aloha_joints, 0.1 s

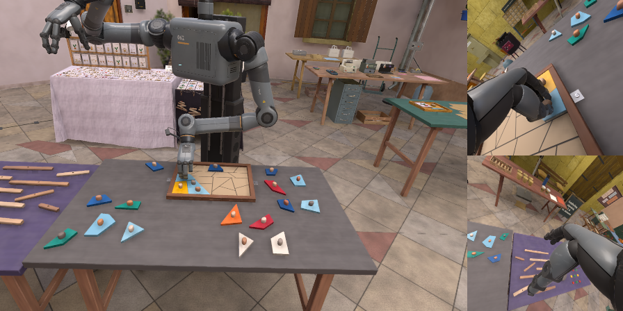R joints 52 73 -21 130 70 -98 58, 525 -209 527, 0 0 -100, 100 0 0, 96, tips 17 -13 122, 29 106 123, 6 107 125, -13 40 67. L joints -9 25 -62 107 -33 -87 100, 337 91 37, 0 1 -100, -82 -57 -1, 9, tips 17 -32 123, 24 -57 125, 6 -57 124, -14 -43 56. Torso joints 708. Base. Camera 1073 706 674, -77 -40 -49, -49 87 6
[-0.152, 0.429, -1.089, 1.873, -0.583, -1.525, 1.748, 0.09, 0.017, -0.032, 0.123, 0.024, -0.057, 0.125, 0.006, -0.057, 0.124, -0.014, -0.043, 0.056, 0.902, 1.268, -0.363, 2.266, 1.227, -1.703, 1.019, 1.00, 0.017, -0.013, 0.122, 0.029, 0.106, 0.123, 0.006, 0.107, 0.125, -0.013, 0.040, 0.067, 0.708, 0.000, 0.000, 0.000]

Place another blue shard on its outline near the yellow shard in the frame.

[-0.152, 0.428, -1.089, 1.869, -0.584, -1.522, 1.751, 0.07, 0.017, -0.032, 0.123, 0.024, -0.057, 0.124, 0.006, -0.057, 0.124, -0.013, -0.042, 0.056, 0.901, 1.268, -0.362, 2.266, 1.227, -1.703, 1.018, 1.00, 0.017, -0.013, 0.122, 0.029, 0.106, 0.124, 0.006, 0.107, 0.125, -0.013, 0.040, 0.068, 0.708, 0.000, 0.000, 0.000]
